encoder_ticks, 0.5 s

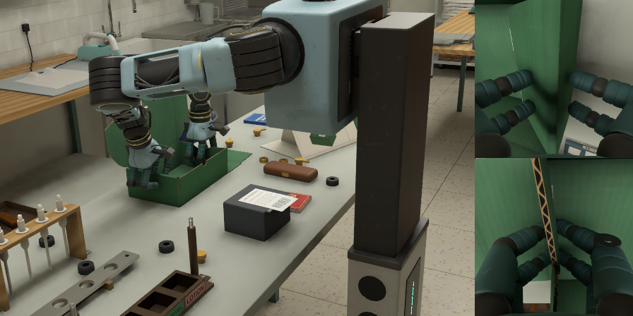R joints 74 40 -104 80 81 -64 -48, 506 -229 19, 0 0 -100, -2 100 0, 0, tips 19 -5 130, 19 8 131, -19 7 128, -19 -5 127. L joints 81 16 -113 73 -78 47 143, 502 -4 47, 0 -33 -94, -2 94 -33, 30, tips 19 21 109, 19 -26 110, -19 -27 111, -19 23 109. Torso joints 818. Base. Camera -419 1114 662, 48 -80 -36, -86 -50 -4
2893,2508,860,2958,2974,1324,1505,0,19,-5,130,19,8,131,-19,7,128,-19,-5,127,2973,2230,760,2883,1157,2584,3678,30,19,21,109,19,-26,110,-19,-27,111,-19,23,109,818,0,0,2048

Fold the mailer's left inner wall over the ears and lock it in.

2890,2506,858,2956,2971,1328,1506,0,18,19,115,19,-28,105,-19,-19,110,-19,21,110,2981,2085,696,2747,1131,2721,3740,29,19,19,109,19,-26,111,-19,-28,111,-19,14,109,818,0,0,2048
